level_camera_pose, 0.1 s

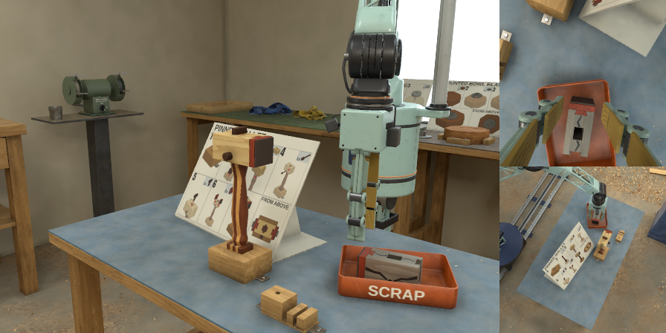R 235 341 916, 0 100 0, 48 0 88, 70. Base. Camera 463, 0 23 97, 100 0 0
R559585479500600500548500588070 B500500500

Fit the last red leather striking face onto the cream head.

R559587479500600500548500588070
